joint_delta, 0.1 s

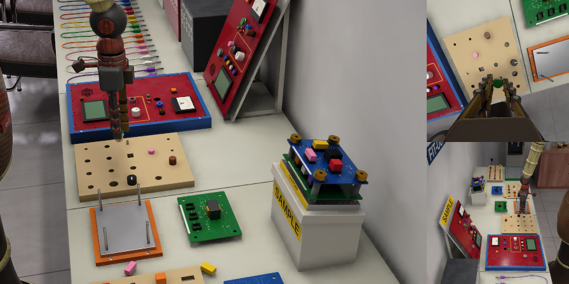R joints 0 26 31 110 -2 13 2, 478 -2 963, 1 -1 -100, 0 -100 1, 23. Torso joints 414. Base. Camera 736 -1279 1744, -2 84 -54, 100 3 1

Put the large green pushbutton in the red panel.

R433510496484519512549477 B500500500
